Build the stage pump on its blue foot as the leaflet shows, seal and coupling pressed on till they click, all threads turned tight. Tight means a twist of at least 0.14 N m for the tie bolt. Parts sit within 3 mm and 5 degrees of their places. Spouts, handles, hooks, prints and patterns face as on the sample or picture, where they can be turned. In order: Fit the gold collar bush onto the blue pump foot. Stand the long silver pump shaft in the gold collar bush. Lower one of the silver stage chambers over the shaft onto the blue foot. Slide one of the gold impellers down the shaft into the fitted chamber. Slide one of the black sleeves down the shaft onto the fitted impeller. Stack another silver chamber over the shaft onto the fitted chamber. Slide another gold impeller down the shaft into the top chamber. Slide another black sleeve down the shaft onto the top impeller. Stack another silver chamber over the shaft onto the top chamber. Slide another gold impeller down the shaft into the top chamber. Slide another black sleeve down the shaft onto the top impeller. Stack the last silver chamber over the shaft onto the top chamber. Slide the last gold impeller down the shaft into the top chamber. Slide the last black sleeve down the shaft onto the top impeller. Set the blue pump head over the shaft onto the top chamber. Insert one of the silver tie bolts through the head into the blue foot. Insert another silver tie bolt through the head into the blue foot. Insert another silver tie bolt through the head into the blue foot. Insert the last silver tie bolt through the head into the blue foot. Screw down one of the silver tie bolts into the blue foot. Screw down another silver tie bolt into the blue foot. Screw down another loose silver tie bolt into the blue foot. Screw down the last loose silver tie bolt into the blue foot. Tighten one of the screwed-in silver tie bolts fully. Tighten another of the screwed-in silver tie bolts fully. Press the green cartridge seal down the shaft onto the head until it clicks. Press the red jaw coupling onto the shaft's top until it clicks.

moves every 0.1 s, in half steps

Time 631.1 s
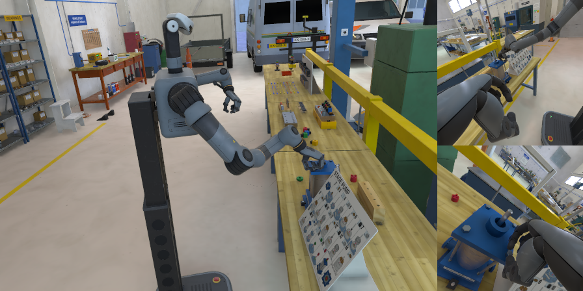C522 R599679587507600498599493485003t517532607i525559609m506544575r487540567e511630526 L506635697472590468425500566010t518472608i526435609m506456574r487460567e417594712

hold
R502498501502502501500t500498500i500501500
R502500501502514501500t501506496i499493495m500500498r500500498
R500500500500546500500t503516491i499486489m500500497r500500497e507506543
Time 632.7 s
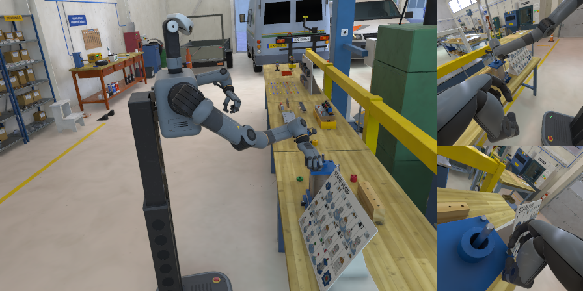C522 R598678588502600493530493405008t517529607i525563608m506544573r487540565e517622561 L506635697472590468425500566010t518472608i526435609m506456574r487460567e417594712

R504500498500456500500t500500501i500502501m500500502r500500502e490530441
R503500495500416500500
R500500493500398500500
R500500493500396500500t501502500i500497500e475528375
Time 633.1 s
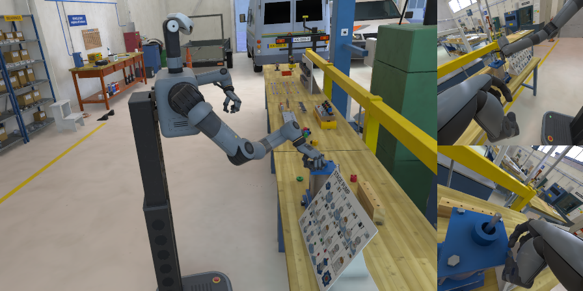C522 R599678587505600495578493438009t517528608i526564609m506544575r487540567e513630544 L506635697472590468425500566010t518472608i526435609m506456574r487460567e417594712

R503502495500394500500t500505500i499495500
R505504499500402500500
R503502502502442501500t500503500i500495500
Rt500502500i499495500
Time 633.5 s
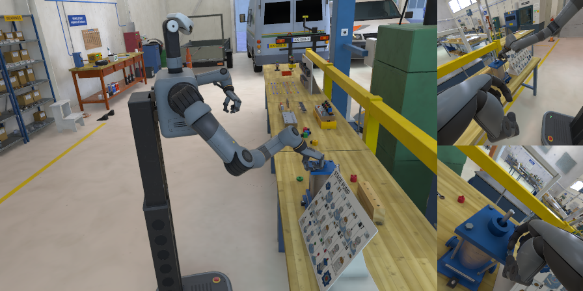C522 R599679587506600498599494488002t517533608i525558609m506544575r487540567e511630524 L506635697472590468425500566010t518472608i526435609m506456574r487460567e417594712

R502498501500502500500t501500499i500498499
R502500501500514500500t502509495i500491494m500500498r500500498
R500500500500546500500t503518490i499484488m500500497r500500497
R498500499500578500500t504521488i499482487e511504580
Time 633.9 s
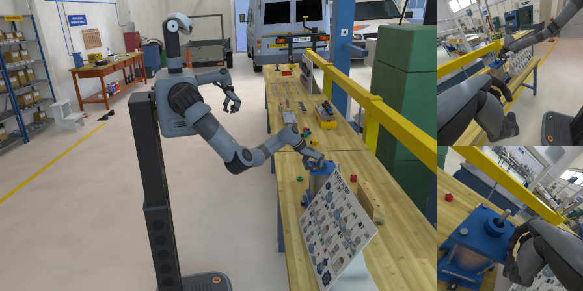C522 R599679587505600497594494466001t517533607i525557608m506544573r487541564e511631528 L506635697472590468425500566010t518472608i526435609m506456574r487460567e417594712

R497500501500596500500t504523487i499480486m500500497r500500497
R496498502500600500500t503518491i499484490
R496498502498600499500t501506497i500494497m500500501r500500501
R498500503498594499500t500499500i500500499
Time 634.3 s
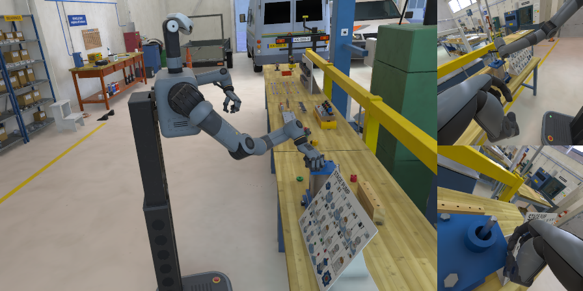C522 R598679587503600494547493412001t517534607i525557609m506544571r487540563e515627551 L506635697472590468425500566010t518472608i526435609m506456574r487460567e417594712

R496498502498560499500t500498499i500501499
R498498503500518500500t500497500i500503500
R500498500500462500500t500496500i500502500e491528451
R502498497500416500500t500496500i500504500
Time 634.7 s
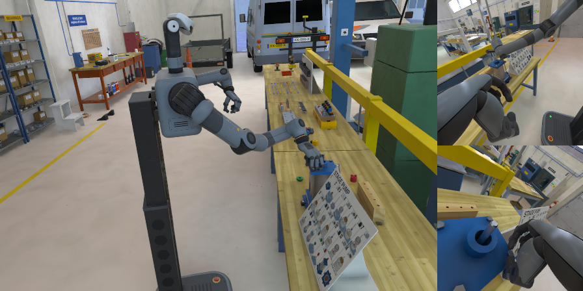C522 R599678588503600493550493414005t517530607i525560609m506544572r487541564e517624557 L506635698472590468425500566010t518472608i526435609m506456574r487460567e417594712

R498500492500398500500i500504500
R500500493500396500500t501503500i500497500m500500502r500500502e475528375
R504502498500396500500
R507504500500402500500m500500502
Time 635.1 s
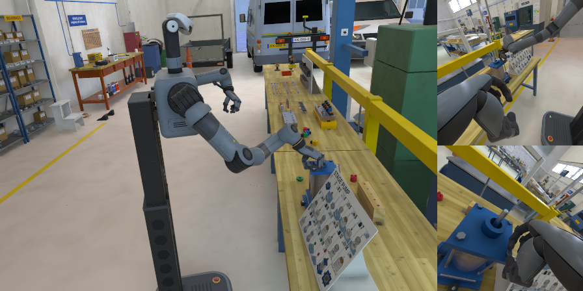C522 R599679587506600497596494472003t518532607i525559609m506544574r487540566e511631531 L506635697472590468425500566010t518472608i526435609m506456574r487460567e417594712

R504502500500440500500t500504500i500496500r500500501
R502500501503482499500t500501500
R502500501503502499500t501507497i500493496m500500499r500500499
R500500500500514500500t502515492i499485490m500500497r500500497
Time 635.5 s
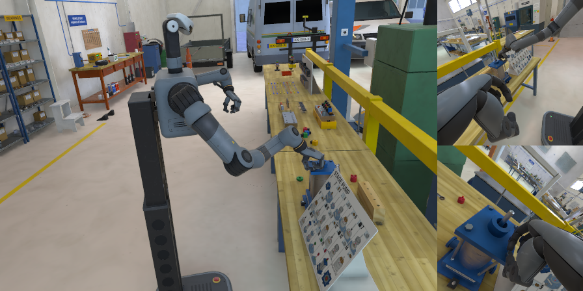C522 R599679587506600499599493486001t517533607i525557609m506544574r487541566e510631524 L506635697472590468425500566010t518472608i526435609m506456574r487460567e417594712

R498500499500546500500t504521488i499481485e507504543
R498500499500578500500t503520489i498481486m500500497r500500497
R497500501500596500500t503521489i498480486m500500497r500500497
R497500501500600500500t502516492i499485490m500500498r500500498
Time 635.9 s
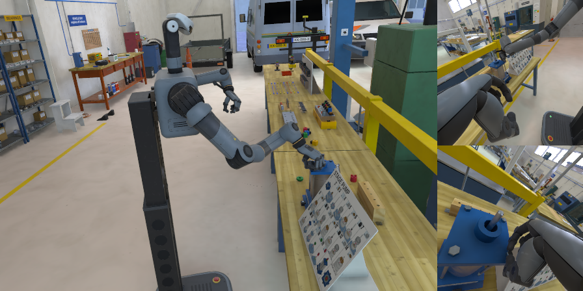C522 R599679587505600496575494435001t517533607i525557609m506544570r487541562e512631539 L506635697472590468425500566010t518472608i526435609m506456574r487460567e417594712

R497500501500600500500t501505498i500495497m500500501r500500501
R496500502497594501500t500499500i500501500
R495500504497560501500t501498500e528450572
R496498502500518500500t500497500i500502500
